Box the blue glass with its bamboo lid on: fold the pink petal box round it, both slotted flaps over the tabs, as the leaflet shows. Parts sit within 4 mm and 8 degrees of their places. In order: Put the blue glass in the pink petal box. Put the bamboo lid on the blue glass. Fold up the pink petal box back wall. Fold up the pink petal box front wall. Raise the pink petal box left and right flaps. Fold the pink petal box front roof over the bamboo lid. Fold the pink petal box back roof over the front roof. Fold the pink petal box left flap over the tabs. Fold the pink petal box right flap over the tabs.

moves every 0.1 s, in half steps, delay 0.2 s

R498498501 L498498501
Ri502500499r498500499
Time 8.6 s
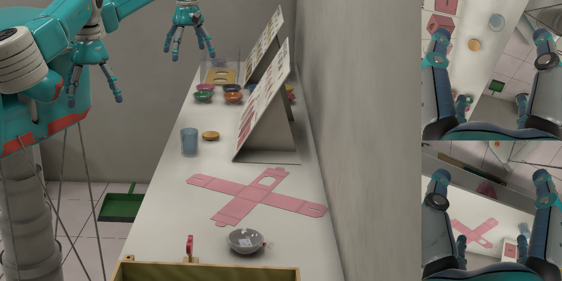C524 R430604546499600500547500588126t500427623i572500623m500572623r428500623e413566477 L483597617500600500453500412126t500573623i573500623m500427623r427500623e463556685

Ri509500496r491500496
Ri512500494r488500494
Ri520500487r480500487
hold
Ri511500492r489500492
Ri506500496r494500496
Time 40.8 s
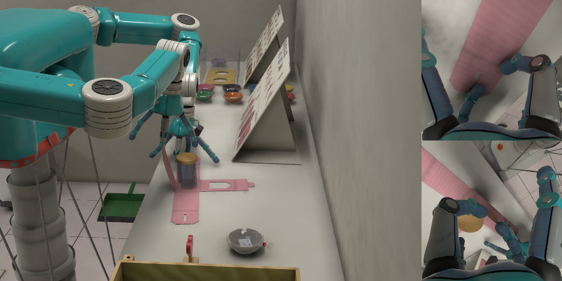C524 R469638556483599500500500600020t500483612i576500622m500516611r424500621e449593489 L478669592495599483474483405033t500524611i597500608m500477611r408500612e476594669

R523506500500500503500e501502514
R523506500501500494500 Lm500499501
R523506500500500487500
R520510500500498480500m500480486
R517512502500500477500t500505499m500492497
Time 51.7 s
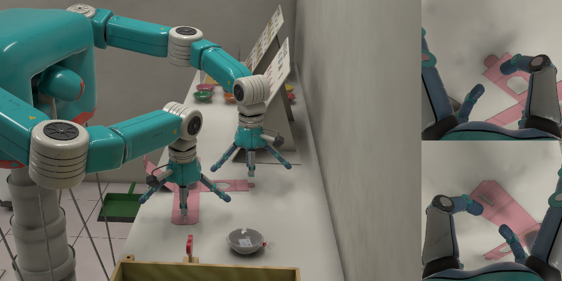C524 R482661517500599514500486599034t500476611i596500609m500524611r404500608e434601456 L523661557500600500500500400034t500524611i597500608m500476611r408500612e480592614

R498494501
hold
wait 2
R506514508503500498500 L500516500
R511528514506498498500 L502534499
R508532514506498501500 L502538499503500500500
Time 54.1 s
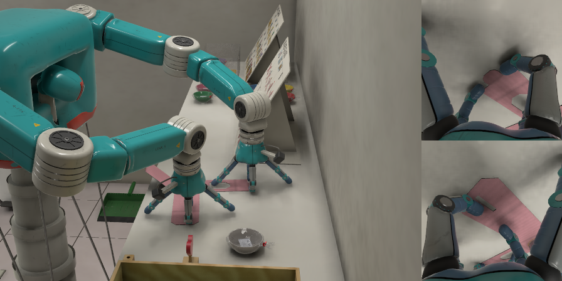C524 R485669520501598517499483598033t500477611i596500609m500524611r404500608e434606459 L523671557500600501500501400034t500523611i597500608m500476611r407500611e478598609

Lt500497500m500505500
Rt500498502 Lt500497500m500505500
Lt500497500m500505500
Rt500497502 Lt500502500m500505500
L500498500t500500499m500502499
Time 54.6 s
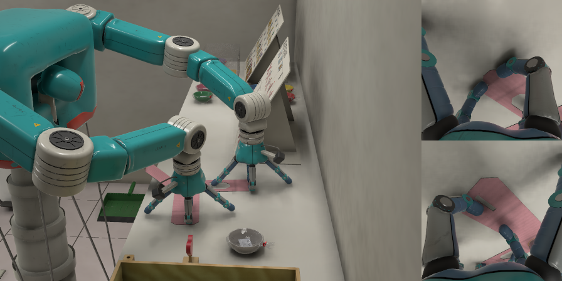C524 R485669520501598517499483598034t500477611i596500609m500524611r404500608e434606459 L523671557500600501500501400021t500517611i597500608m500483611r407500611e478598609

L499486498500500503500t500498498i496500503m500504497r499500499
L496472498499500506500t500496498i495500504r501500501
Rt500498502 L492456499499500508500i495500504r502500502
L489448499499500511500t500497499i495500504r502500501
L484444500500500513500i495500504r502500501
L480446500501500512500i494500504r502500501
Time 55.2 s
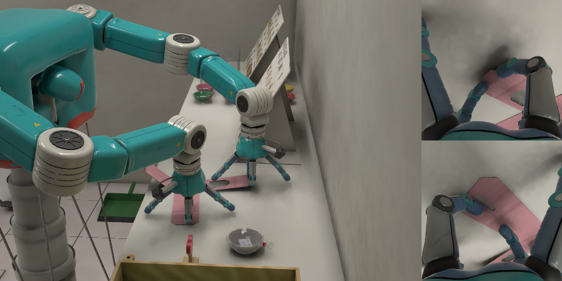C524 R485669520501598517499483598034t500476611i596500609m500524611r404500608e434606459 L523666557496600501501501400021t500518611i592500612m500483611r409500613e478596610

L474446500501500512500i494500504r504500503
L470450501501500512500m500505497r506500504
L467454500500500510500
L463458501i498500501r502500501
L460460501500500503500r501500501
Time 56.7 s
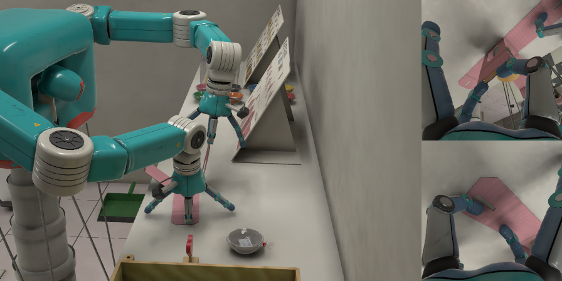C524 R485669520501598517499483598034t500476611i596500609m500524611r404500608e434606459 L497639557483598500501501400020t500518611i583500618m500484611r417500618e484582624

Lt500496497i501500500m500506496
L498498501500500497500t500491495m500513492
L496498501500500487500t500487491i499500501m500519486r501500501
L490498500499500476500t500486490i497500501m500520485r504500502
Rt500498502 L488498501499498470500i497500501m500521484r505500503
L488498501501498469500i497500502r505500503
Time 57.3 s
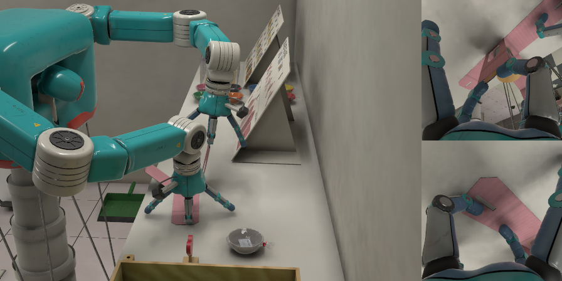C524 R485669520501598517499483598034t500476611i596500609m500524611r404500608e434606459 L497639557486599501501501400020t500517611i583500618m500484611r417500618e484582625

L490498500500500467500i495500502r504500502
L490500500499500470500i495500502
L486500501500500474500
L480502500501498479500
L476504501500498487500
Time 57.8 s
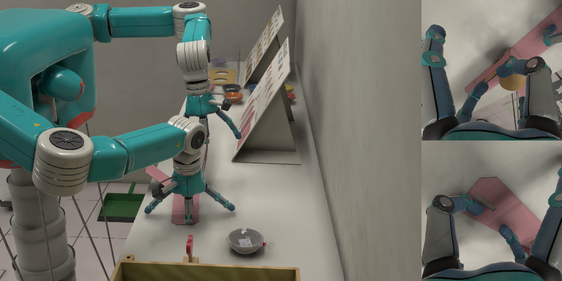C524 R485669520501598517499483598034t500476611i596500609m500524611r404500608e434606459 L495639556515599500501500400020t500517611i577500621m500484611r423500621e484577627

L474506503500500497500
L476508501501500507500
L476510501501500514500
L477512500500500520500
L480512500500500523500
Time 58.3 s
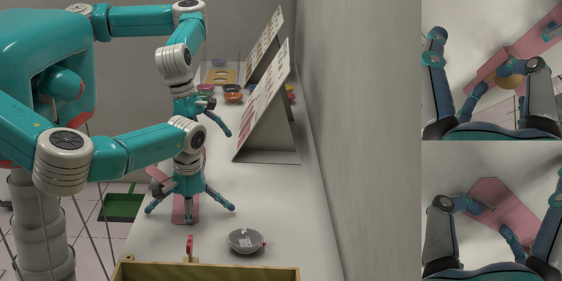C524 R485669520501598517499483598034t500476611i596500609m500524611r404500608e434606459 L490639556523597501502500400020t500517611i575500621m500484611r424500622e484576626

L483514501500500526500
L484516500501500530500
L490516500500500533500
L493514501500500536500
L496514501500498536500
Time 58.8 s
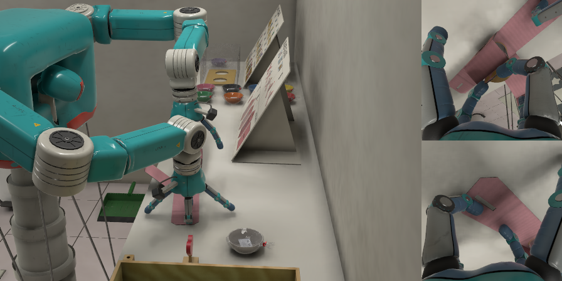C524 R485669520501598517499483598034t500476611i596500609m500524611r404500608e434606459 L484644556501600500501500400020t500517611i575500621m500484611r424500622e484582627

L497514500500498533500
L498508501499500521500
hold
hold
hold
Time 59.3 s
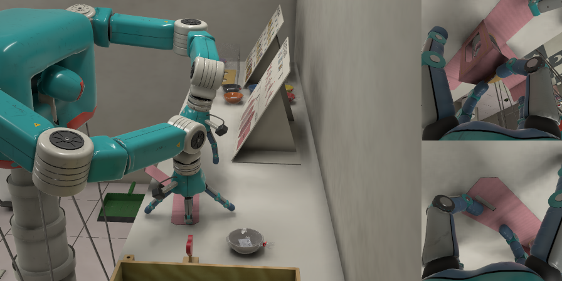C524 R485669520501598517499483598034t500476611i596500609m500524611r404500608e434606459 L483648556472596499502500400020t500517611i575500621m500484611r424500622e484589626

hold
hold
hold
L498500501
hold
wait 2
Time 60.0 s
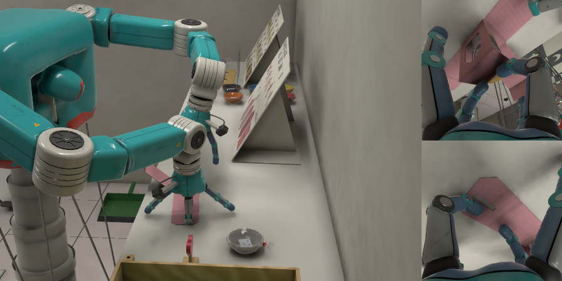C524 R485669520501598517499483598034t500476611i596500609m500524611r404500608e434606459 L483648556473596499502500400020t500517611i575500621m500484611r424500622e484589627

L503494500t500492495m500511493
R497500500 L506492501t500500501m500501500
L506490501t500502500m500499500
L507486502t500503500m500497500
R499498498 L511476501t500504499m500495500
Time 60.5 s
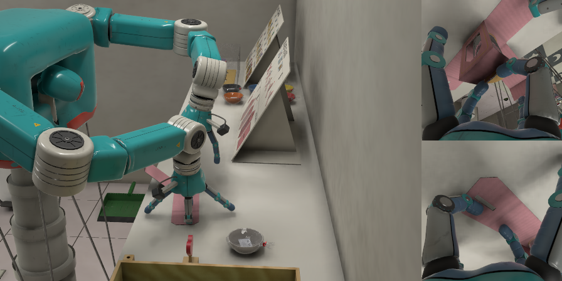C524 R485669520501598517499483598034t500476611i596500609m500524611r404500608e434606459 L484647556473596499502500400020t500518612i575500621m500484611r424500622e484589626

R496496495 L513464500t500505500i509500496m500493500r492500496
R493482485498500501500 L515452506502500499500i514500492r488500493
R489468476497500500500t500499501e494474479 L514448517502502496500t500502500r489500493
R489460473496500498500t500501499 L501464550499506488500i511500492r489500492
R487462474496500501500 L486488585497512480500i508500494r492500494
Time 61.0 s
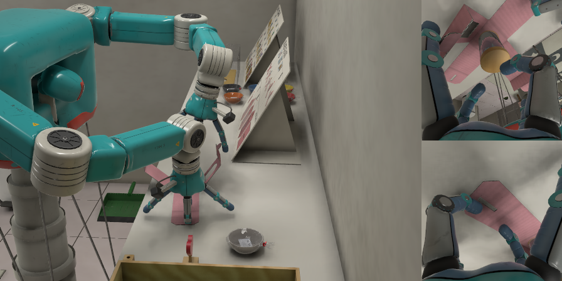C524 R484667518500599517499483599036t500475613i596500609m500524611r404500608e433606458 L488639558473596500502500400033t500524612i585500617m500477611r416500617e484585627

R492474486 L477502610499514476500
R496488495t500501499 L476508615497514474500i504500497r497500498
L477528610494516477500r498500498
L478552599492516483500r498500498
L484578576488516491500r498500498
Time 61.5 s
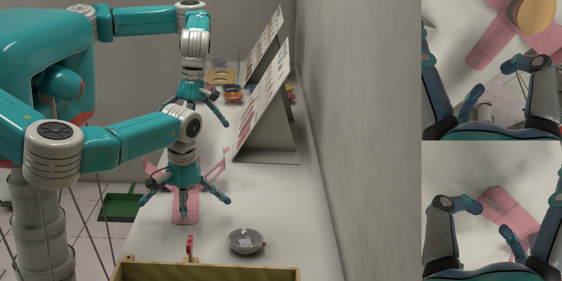C524 R482661513500599515499485599034t500476611i596500609m500524611r404500608e432600454 L484638582493600499490499400034t500524611i595500609m500476611r406500610e483580650

L490592551484516500500r499500500
L493584533485512504500e474542548
L496562521490508503500r499500500e482528529
L497532510
hold
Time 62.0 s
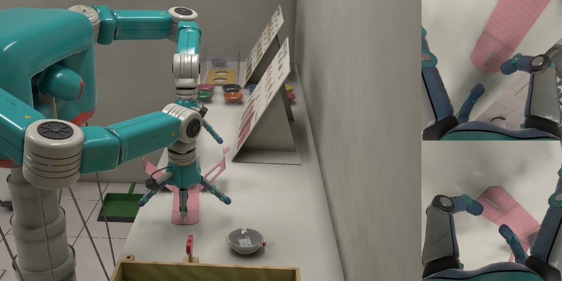C524 R482661514500599515499485599034t500476611i596500609m500524611r404500608e432600454 L480659598497599488477488403034t500524611i596500609m500476611r404500609e475589673

hold
hold
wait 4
R499516496496500498500 L497514502
R499532493493500498500 L495530504503502498500
R499534496494498499500 L495532504
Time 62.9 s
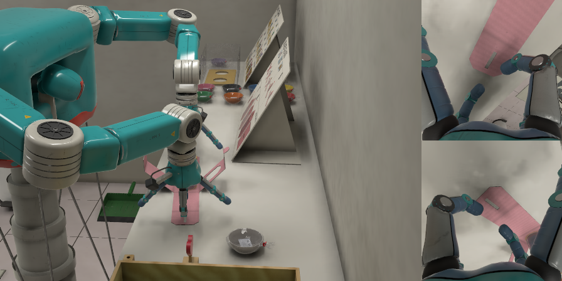C524 R482661514500599515499485599034t500476611i596500609m500524611r404500608e432600454 L480661599497599487476487404034t500524611i596500609m500476611r405500609e474591674

R499526498 L497524502
R498518501 L498520501502500499500
R498514501 L499516498
R498508501
hold
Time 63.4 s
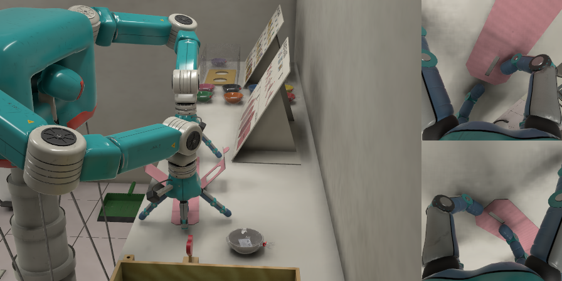C524 R482669513501599511498489599034t500476611i596500609m500524611r404500608e432604456 L480670599498599490475489404034t500524611i596500609m500476611r405500609e474595673

R498500501498500501500
L497500500
Rt500499501
Lm500498502
R498498507 L498500494
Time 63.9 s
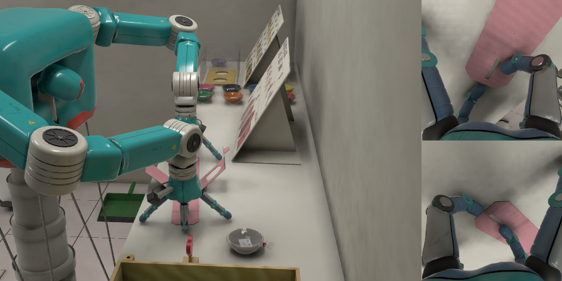C524 R482670513500599510498490599034t500477610i596500609m500524611r404500608e432604456 L480670599498599490475490404034t500524611i596500609m500477610r405500609e474596673

R499498511t500499502 L497500490
R497496510 L498496491
R499492506 L498492494
R499486506 L499486496m500499502
R499478506t500501500 L499478496m500501501
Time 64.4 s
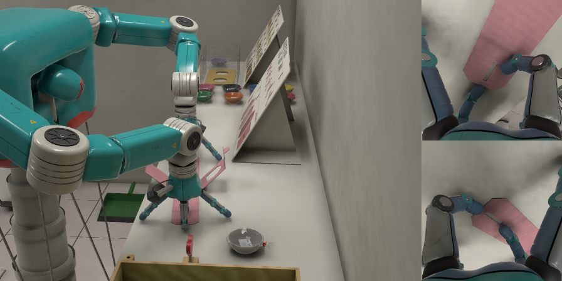C524 R482670514500600510498490599035t500475612i596500609m500524611r404500608e433604457 L480670598498599490475490404035t500524611i596500609m500475611r405500609e475596671

R498472507t500502499 L498472494
R497468510 L498468491m500503499
R498468514t500504498 L497468487m500505498
R498468517 L498468484m500506497
R497470522t500504497 L498470478m500506497
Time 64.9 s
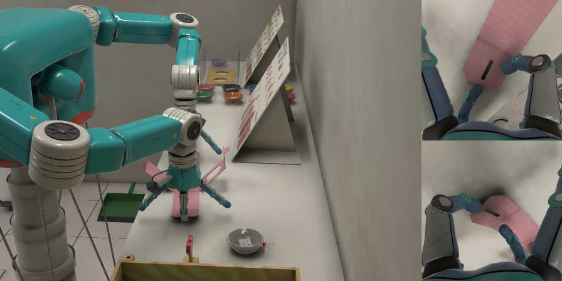C524 R482664516500599510498490599036t500474613i596500609m500524611r404500608e434602457 L480664596498599490475489404038t500524611i596500609m500472614r405500609e475593671

R497472525t500504498 L497472474m500506497
R497476528 L496476472m500505498
R498478527 L499478476
R499478508 L499478493
R500476487t500499500 L500476513
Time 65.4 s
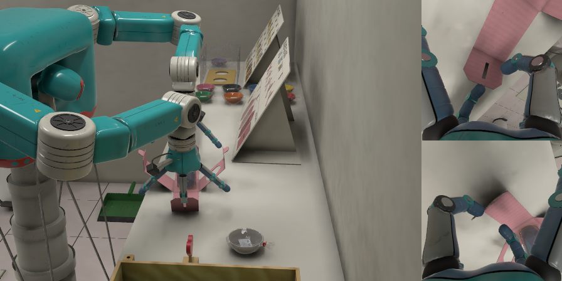C524 R482657522500599510498490599032t500478610i596500609m500524611r404500608e436599459 L480657590498599489475489404033t500524611i596500609m500478610r405500609e478591666

R498476471t500498501 L498476527
R497478464t500498501 L498480537m500498501
R498482458 L497482545
R498484456 L497484545
R498488471 L499488528
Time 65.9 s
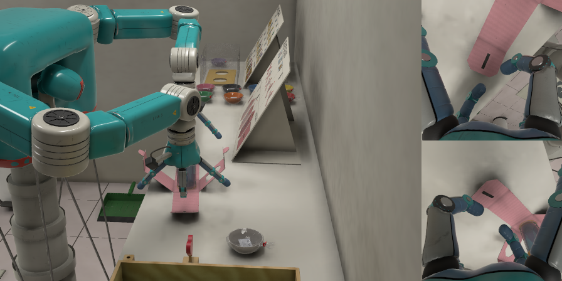C524 R482652516500599510498490599033t500477611i596500609m500524611r404500608e435596457 L480652595498599489475489404032t500524611i596500609m500478610r405500609e476587670

L497494510m500499500
R500498500
R500498500
hold
hold
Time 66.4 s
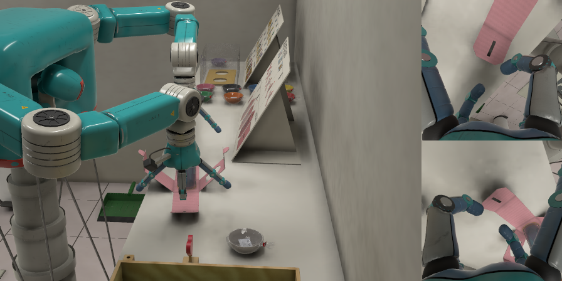C524 R482650511500599510498490599034t500477611i596500609m500524611r404500608e432595453 L479650600498599489475489404034t500524611i596500609m500477611r405500609e473585676

Lt500502502m500498502
Lt500512509m500488509
Lt500528513m500470514
Lt500539510m500460510
Lt500532503m500464503
Lt500522498m500478498
hold
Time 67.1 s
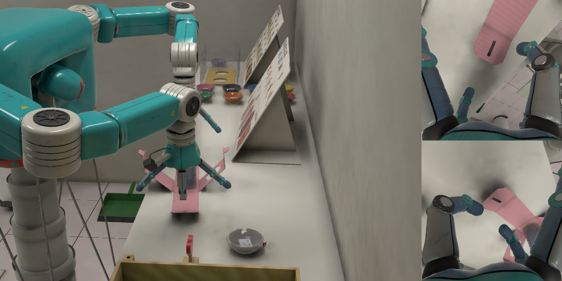C524 R482650511500599510498490599034t500477611i596500609m500524611r404500608e433594453 L479650600498599489475489404101t500558626i596500609m500443626r405500609e473585676

hold
hold
R493498478495474504500 L505484496492526493500
R487500454488446507500 L511470491482552486500e487482523
R484500444486434508500 L511464489478562482500e484478528
